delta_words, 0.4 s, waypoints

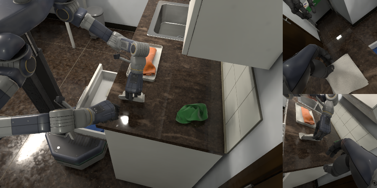R -106 683 418, 19 96 18, 71 -26 65, 29, tips 14 25 125, 24 69 126, 6 69 125, -10 40 66, -21 39 60. L -25 774 596, 1 100 5, 22 -5 98, 0, tips 16 -43 122, 23 -57 125, 6 -56 124, -10 -43 56, -22 -42 51. Base. Camera 1761, 3 79 62, 100 -3 0

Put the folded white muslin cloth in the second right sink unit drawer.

R open 1t500500500i500499500m500499500r500500499l500500500 L left 18 up 81 away 40 tipnear 6 tipleft 1 open 1t501487495i499508497m500507497r500500500l500500500 B500500500
